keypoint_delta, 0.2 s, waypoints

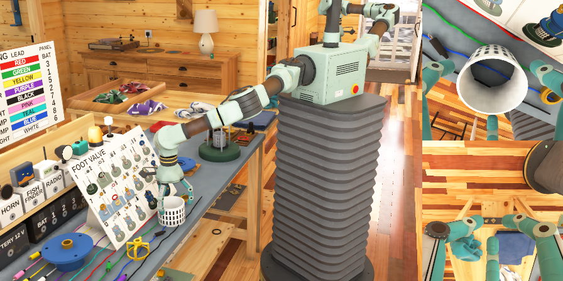R 659 430 2401, 0 100 0, -78 0 -62, 30, tips 0 -23 146, 20 12 147, -20 12 147. L -148 751 1342, 1 100 0, -59 1 80, 110, tips 0 63 147, 55 -32 147, -54 -32 147. Base. Camera 1601, 0 36 93, 100 1 0

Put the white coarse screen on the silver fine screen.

R500500500504500503497500497t500500500i499499501m500499501 L500507500497500504503501497t500499500i500500500m500500500 B500500500
